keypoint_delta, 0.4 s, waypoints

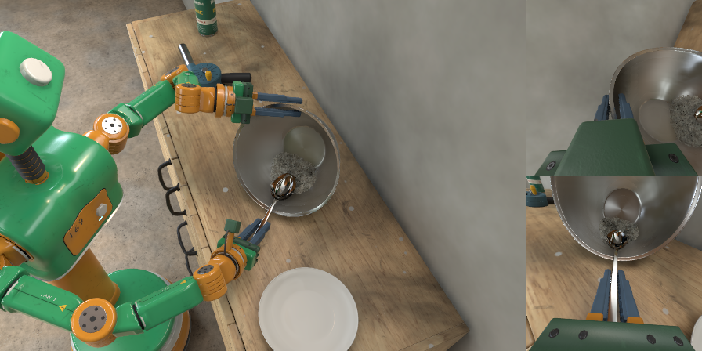R -3 859 506, 41 45 79, 89 -3 -45, 12. L 70 655 680, 98 17 6, -11 83 -55, 16. Camera 878, 0 80 60, 100 0 0

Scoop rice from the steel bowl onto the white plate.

R500489499504499498496499502 L500499500501486508498512491
